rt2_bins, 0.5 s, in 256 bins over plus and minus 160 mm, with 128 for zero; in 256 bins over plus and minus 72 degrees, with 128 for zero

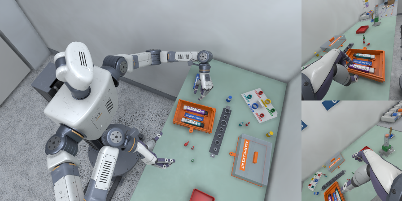R 457 -53 346, 50 70 -50, 71 -67 -22, 96, tips 15 -12 123, 21 106 124, 4 106 125, -13 107 122, -28 104 102. L 494 372 104, -13 -39 -91, -71 68 -18, 24, tips 15 -20 124, 15 -74 125, 6 -43 74, -10 -40 66, -21 -39 60. Base. Camera 507 -263 1171, -21 41 -89, 91 41 -2

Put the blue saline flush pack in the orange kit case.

0 128 128 128 128 128 128 0 128 128 128 128 128 128 128 128 128 128 128 128 128 128 128 109 205 120 127 145 186 193 128 128 128 128 128 128 128 128 128 128 128 128 128 128 128 128 128 128
